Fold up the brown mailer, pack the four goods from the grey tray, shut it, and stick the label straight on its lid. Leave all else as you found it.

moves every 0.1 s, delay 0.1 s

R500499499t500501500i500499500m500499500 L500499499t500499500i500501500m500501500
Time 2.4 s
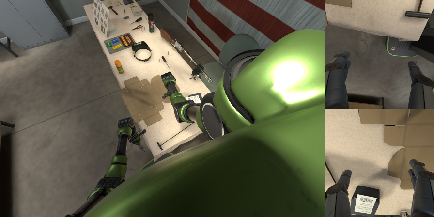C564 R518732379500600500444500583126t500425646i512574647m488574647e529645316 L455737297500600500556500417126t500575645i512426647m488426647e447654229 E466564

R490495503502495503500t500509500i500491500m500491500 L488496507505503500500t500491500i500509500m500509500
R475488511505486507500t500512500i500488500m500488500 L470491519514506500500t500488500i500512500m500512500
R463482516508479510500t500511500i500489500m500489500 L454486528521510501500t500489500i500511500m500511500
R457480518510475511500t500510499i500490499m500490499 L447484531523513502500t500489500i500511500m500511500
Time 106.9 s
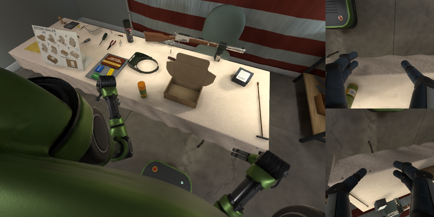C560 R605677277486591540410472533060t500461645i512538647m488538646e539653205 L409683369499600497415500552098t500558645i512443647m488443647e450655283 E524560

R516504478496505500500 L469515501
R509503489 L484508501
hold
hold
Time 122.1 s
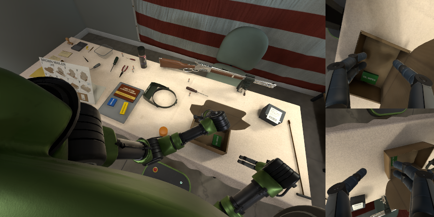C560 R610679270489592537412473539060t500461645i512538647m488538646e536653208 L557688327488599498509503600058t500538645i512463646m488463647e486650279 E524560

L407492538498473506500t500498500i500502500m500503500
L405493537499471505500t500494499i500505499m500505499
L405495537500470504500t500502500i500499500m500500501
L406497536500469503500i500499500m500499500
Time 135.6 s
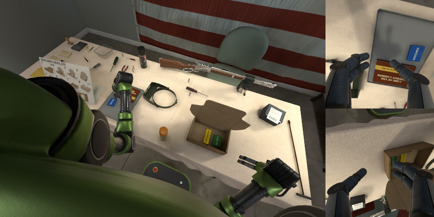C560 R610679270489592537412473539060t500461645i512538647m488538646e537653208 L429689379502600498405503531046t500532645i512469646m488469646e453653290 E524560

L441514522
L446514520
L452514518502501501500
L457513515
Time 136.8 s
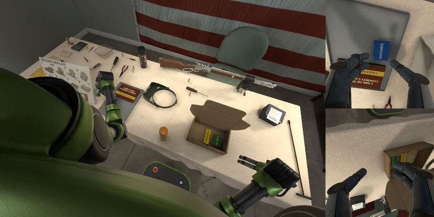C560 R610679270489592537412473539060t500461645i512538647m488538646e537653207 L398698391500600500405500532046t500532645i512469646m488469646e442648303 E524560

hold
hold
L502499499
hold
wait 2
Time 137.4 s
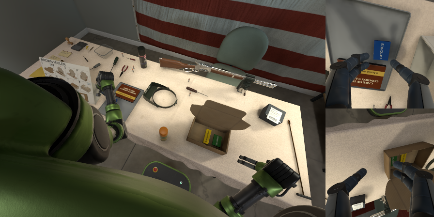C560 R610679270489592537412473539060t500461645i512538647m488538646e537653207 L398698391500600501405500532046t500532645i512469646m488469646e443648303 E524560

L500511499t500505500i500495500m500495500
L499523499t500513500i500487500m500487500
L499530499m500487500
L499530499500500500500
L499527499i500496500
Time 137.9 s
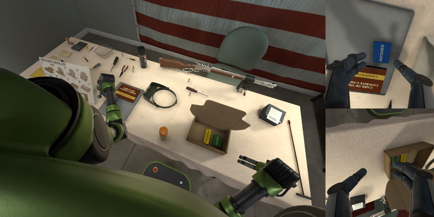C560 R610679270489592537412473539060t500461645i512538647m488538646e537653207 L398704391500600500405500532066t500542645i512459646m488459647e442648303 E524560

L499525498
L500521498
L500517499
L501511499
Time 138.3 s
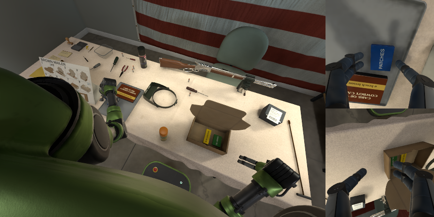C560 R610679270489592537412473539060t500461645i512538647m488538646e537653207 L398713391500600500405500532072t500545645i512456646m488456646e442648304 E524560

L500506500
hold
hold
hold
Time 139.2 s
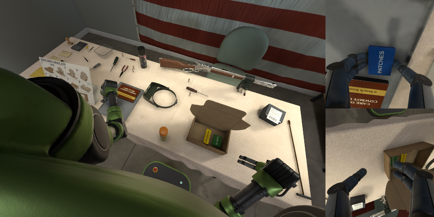C560 R610679270489592537412473539060t500461645i512538647m488538646e537653207 L398717391500600500405500532055t500536645i512464646m488464646e442648304 E524560

Lt500487497i500509498m500509498
Lt500477493i500517496m500517496
Lt500472491i500521495m500521495
Lt500474491m500521495
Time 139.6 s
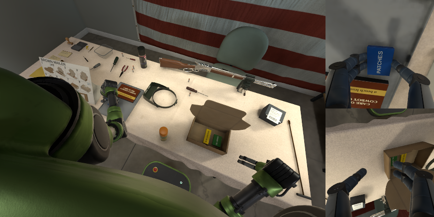C560 R610679270489592537412473539060t500461645i512538647m488538646e537653207 L398717391500600500405500532049t500532645i512467646m488467646e442648304 E524560

Lt500473491i500523494m500524494
Li500524494
L499496499501500500500
L497486499
L497474499501499501500
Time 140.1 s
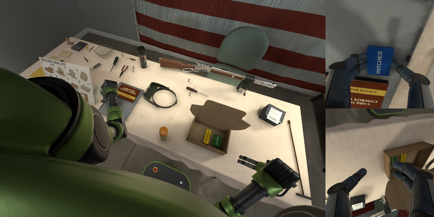C560 R610679270489592537412473539060t500461645i512538647m488538646e537653207 L398717391500600500405500532048t500532644i512467646m488467646e442648304 E524560

L507465497500500502500
L522462492499503503500
L542462486496507503500
L559463480494510502500
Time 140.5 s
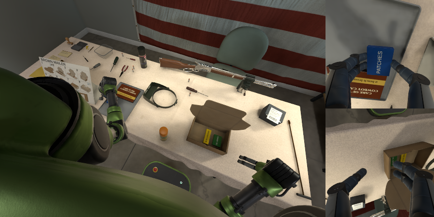C560 R610679270489592537412474539060t500461645i512538647m488538646e537653207 L400707390498600501405498532048t500532644i512467646m488467646e444649301 E524560

L573465475493513501500
L583467471493516501500
L590471467493520500500
L594474464493523499500
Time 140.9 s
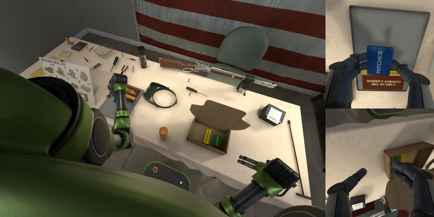C560 R610679270489592537412474539060t500461645i512538647m488538646e537653207 L422695383495600495411498546048t500532644i512467646m488467646e451653293 E524560

L597478462493525498500
L598481461494528498500
L599485460495530497500
L598488460495532497500
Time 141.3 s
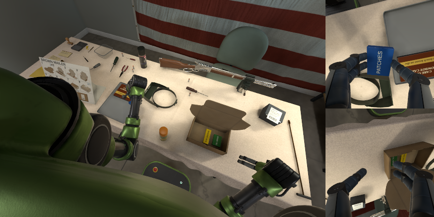C560 R610679270489592537412473539060t500461645i512538647m488538646e537653208 L455687371493599490428502569048t500532644i512467646m488467646e457655282 E524560

L598491459496533497500
L597494459498534496500
L597498458499535496500
L597502458500534495500
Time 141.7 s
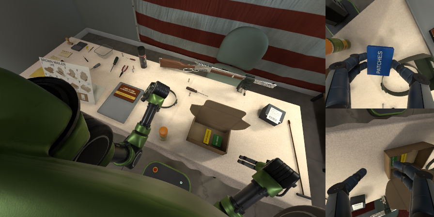C560 R610679270489592537412473539060t500461645i512538647m488538646e537653208 L488683357490599489459506591048t500532644i512467646m488467646e460656277 E524560

L596505458500533494500
L594508459501532494500
L589511460502529494500
L585515462502527493500
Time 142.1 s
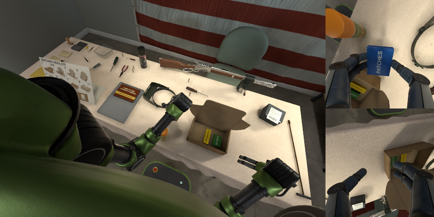C560 R610679270489592537412473539060t500461645i512538647m488538646e536653208 L521684343491599493498507600048t500532644i512467646m488467646e464655276 E524560

L578518465502523493500
L572522468502520493500
L563525472502517494500
L553528476502514495500
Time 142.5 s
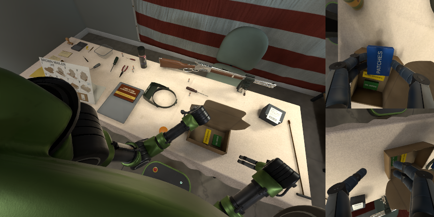C560 R610679270489592537412473539060t500461645i512538647m488538646e536653208 L549690331496600498527503596048t500532644i512467646m488467646e472654276 E524560

L541531482502510496500
L530534487501507497500
L516538494
L504540499
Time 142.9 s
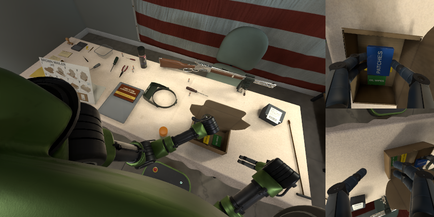C560 R610679270489592537412473539060t500461645i512538647m488538646e536653208 L564700324500600500540500592048t500532644i512467646m488467646e477653276 E524560

L495537502500500500500
L491532503500499501500
L492523502
L495514501500499500500
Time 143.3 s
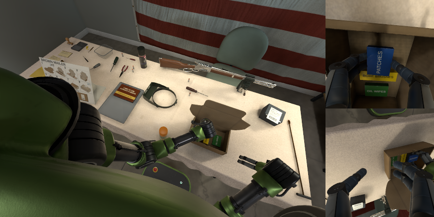C560 R610679270489592537412473539060t500461645i512538647m488538646e536653208 L565713324500600500541500591048t500532644i512467646m488467646e478653276 E524560

L499506500
L500501499
hold
hold
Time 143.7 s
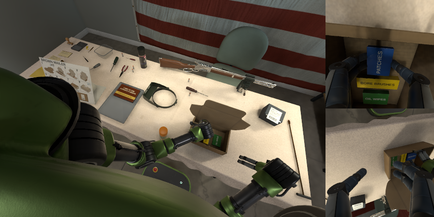C560 R610679270489592537412473539060t500461645i512538647m488538646e536653208 L564717325499600500540500591048t500532644i512467646m488467646e477653276 E524560

Lt500474492
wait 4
L498499500
hold
hold
hold
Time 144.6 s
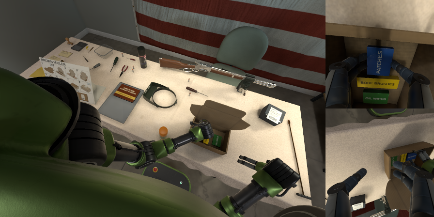C560 R610679270489592537412473539060t500461645i512538647m488538646e536653208 L564717325500600500540500591048t500532644i512467646m488467646e477653276 E524560

L499503500t500480495i500518496m500518496
L498505500t500493499i500506499m500506499
L499501500t500501500i500499500m500499500
L500495499t500502500i500498500m500498500
L501482498501501500500t500502499i500496500m500496500
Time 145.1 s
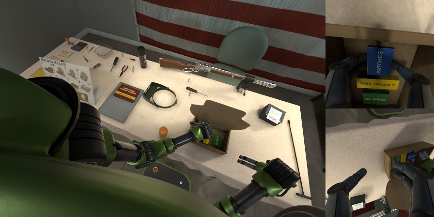C560 R610679270489592537412473539060t500461645i512538647m488538646e536653208 L564717325500600500540500591050t500534645i512466646m488466646e477653277 E524560

L503468498502501499500t500503500i500496500m500496500
L499458499502498497500t500513500i500488500m500488500
L493455501500494495500t500520501i500481500m500481500
L482458505497487492500t500520501i500481500m500481500
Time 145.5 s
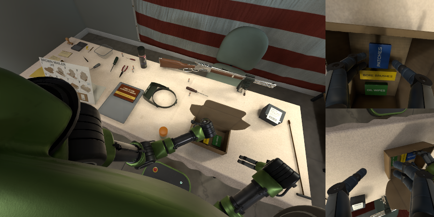C560 R610679270489592537412473539060t500461645i512538647m488538646e536653208 L565709324501600501541498591061t500539645i512460646m488461646e476653276 E524560

L472462510494479489500i500488500
L461468513491472486500
L456471515490467483500
L452475517489462481500t500501500
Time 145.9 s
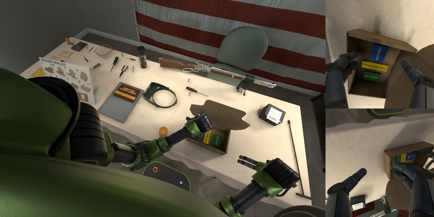C560 R610679270489592537412473539060t500461645i512538647m488538646e536653208 L557695327513599497520500598098t500558646i512443647m488443647e469655274 E524560

L450478518488458479500
L448481518487455478500
L447484519486452477500
L446487519486449476500
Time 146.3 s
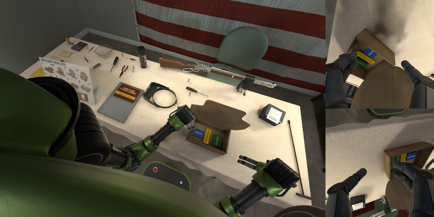C560 R610679270489592537412473539060t500461645i512538647m488538646e536653208 L541687333539592496474515595099t500559646i512443647m488442646e457656269 E524560

L444489520486446476500
L443490521486443475500
L444491522487442475500
L444493522487440475500
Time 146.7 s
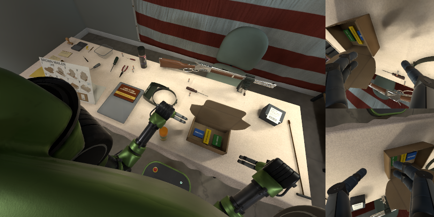C560 R610679270489592537412473539060t500461645i512538647m488538646e537653208 L523683341562577514432544559099t500559646i512443647m488442646e448656258 E524560

L445495523488439474500
L445496524488439474500
L446497525489439473500
L448498526490439472500
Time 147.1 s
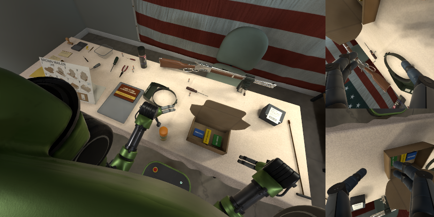C560 R610679270489592537412473539060t500461645i512538647m488538646e537653208 L504680350561562550430572497099t500559646i512443647m488442646e445654248 E524560

L450499527491439472500
L452500529491440471500
L453501530491441471500
L453502531491441470500
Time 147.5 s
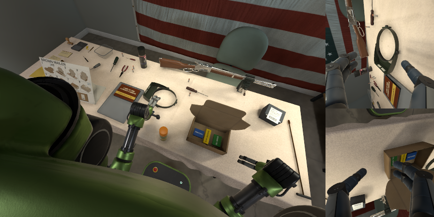C560 R610679270489592537412473539060t500461645i512538647m488538646e537653208 L486680361533553578478585451099t500559646i512443647m488442646e448653245 E524560

L454503532492442470500
L455503532492443469500
L456504532492444469500
L457505532492445468500
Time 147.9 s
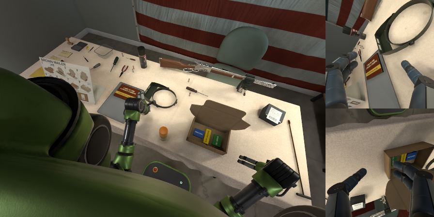C560 R610679270489592537412473539060t500461645i512538647m488538646e537653208 L469681372495557582545575451099t500559646i512443647m488442646e453655252 E524560

L458506533491445468500
L459507533491447468500
L459508533490448468500
L460510532490450469500
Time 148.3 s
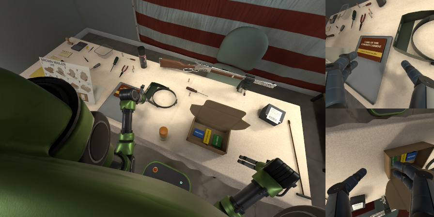C560 R610679270489592537412473539060t500461645i512538647m488538646e537653208 L454683383471572563589545490099t500559646i512443647m488442646e455656266 E524560

L460511531490451470500
L461512530490454472500
L462513529489456473500
L463515527489459475500
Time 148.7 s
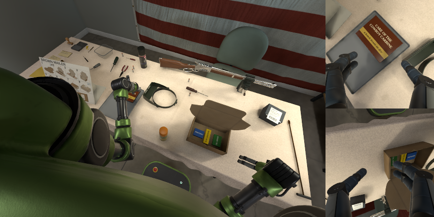C560 R610679270489592537412473539060t500461645i512538647m488538646e537653208 L440688394471589534590513542099t500559646i512443647m488442646e452655284 E524560

L465516525489461477500
L468516523489464479500
L471515520490468482500
L478511514493476487500
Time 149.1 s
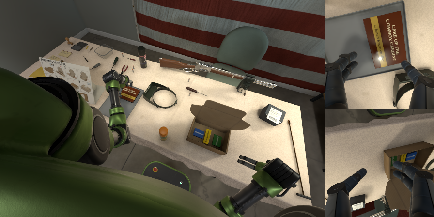C560 R610679270489592537412473539060t500461645i512538647m488538646e537653207 L428694403488599511562499578099t500559646i512443647m488442646e446650300 E524560

L486507508495484492500
L493503503498492496500
hold
hold
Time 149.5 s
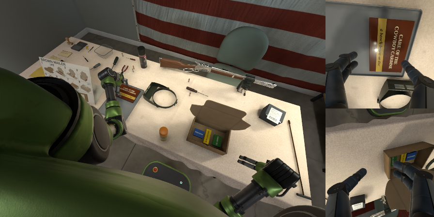C560 R610679270489592537412473539060t500461645i512538647m488538646e537653207 L422697407500600501542499591099t500559646i512443647m488442646e442646307 E524560

hold
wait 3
L501498498
hold
hold
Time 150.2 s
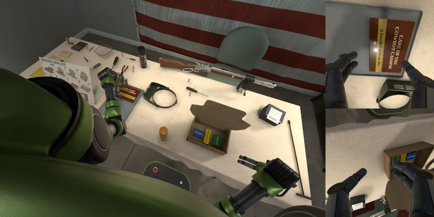C560 R610679270489592537412473539060t500461645i512538647m488538646e537653207 L422697407500600502541498591099t500559646i512443647m488442646e441646307 E524560

L501499499
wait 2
Lt500503500i500497500m500497500
Lt500515497i500485497m500486497
Lt500530491i500472492m500473493
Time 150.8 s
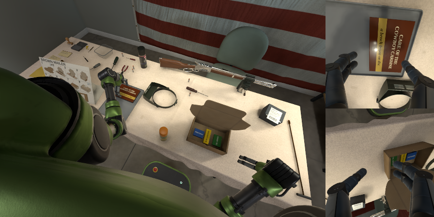C560 R610679270489592537412473539060t500461645i512538647m488538646e537653207 L422697407500600502542499591102t500560646i512441647m488441647e442646307 E524560

Lt500535485i500462484m500462484
Lt500529484m500471486
Lt500518488i500481488m500481488
hold
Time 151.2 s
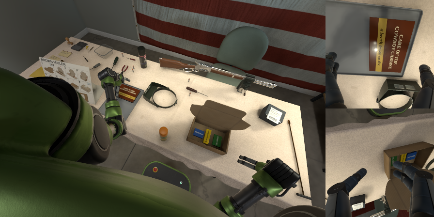C560 R610679270489592537412473539060t500461645i512538647m488538646e537653207 L422697407500600502542499591126t500597631i512404633m488404633e442646307 E524560

hold
hold
L501503502t500490507i500510506m500510506
L501507505500499500500t500487509i500513508m500513508
L501510507t500487509i500513509m500513509
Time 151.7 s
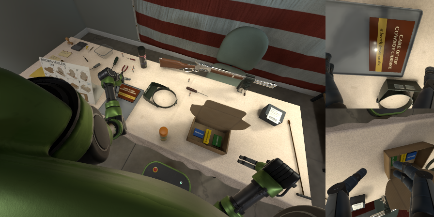C560 R610679270489592537412473539060t500461645i512538647m488538646e537653207 L422698407500600502541499591126t500601628i512401631m488401631e442646308 E524560

L501511508499499500500t500499500i500501500m500501500
L501512508t500489506i500509505m500509505
L501511508t500497502i500504502m500504502
L502513506500499500500t500488507i500511506m500511506
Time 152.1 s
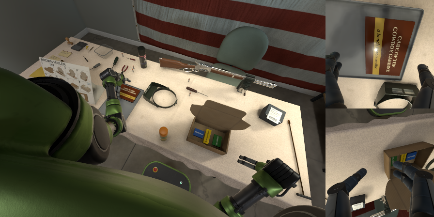C560 R610679270489592537412473539060t500461645i512538647m488538646e537653207 L423702410500600501540499591126t500591635i512411637m488411637e441644311 E524560

L502513506t500482508i500516507m500516507
L502514505t500501500i500499500m500499500
L501514505t500507497i500493497m500493497
L501515503
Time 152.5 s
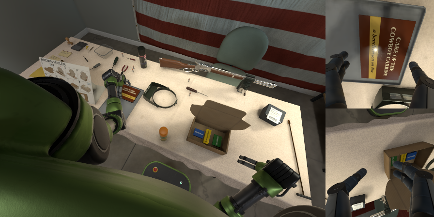C560 R610679270489592537412473539060t500461645i512538647m488538646e537653207 L423707412500600500540500592126t500576643i512424644m488424644e441643313 E524560

L500515502500499500500
L500515501t500502499
L500515500
L501512499
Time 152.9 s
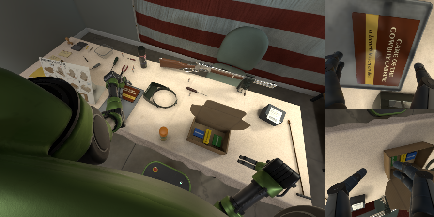C560 R610679270489592537412473539060t500461645i512538647m488538646e537653207 L423712413500600500539500592126t500586639i512414640m488414640e440641315 E524560

L500508498
L500504498
hold
hold
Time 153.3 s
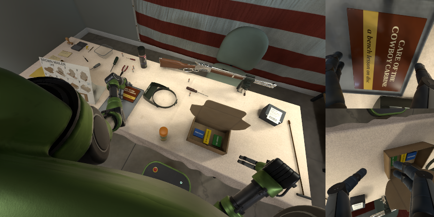C560 R610679270489592537412473539060t500461645i512538647m488538646e537653207 L423716413500600500539500592126t500587638i512414640m488414640e440641316 E524560

hold
L499499496t500495503i500505503m500505503
L498499493t500487507i500512507m500512507
L498500492i500512507m500512507
L498501492t500498501i500512505m500512505
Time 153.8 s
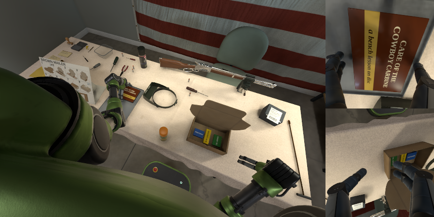C560 R610679270489592537412473539060t500461645i512538647m488538646e537653207 L423716413500600500539500592126t500583641i512418642m488418642e440641315 E524560

L498502494t500506497i500511502m500512502
L499503496t500490504i500502501m500502501
Lt500473508i500505502m500505502
Lt500459509i500512504m500512504
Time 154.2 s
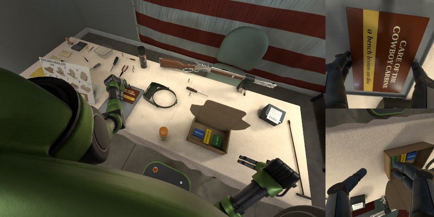C560 R610679270489592537412473539060t500461645i512538647m488538646e537653207 L422717411500600500539500592126t500581642i512430647m488430647e440642314 E524560

L501501499t500462507i500521506m500522506
Lt500464504i500528507m500528507
Lt500465504
Lt500466504i500529507
L500501498m500529508
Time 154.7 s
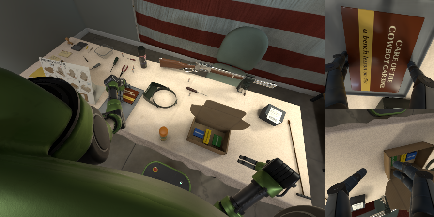C560 R610679270489592537412473539060t500461645i512538647m488538646e537653208 L422717411501600501539499592126t500571645i512425646m488425645e440642314 E524560

L500500498
L498494498500500499500
L497485497500499497500
L496473495501498493500
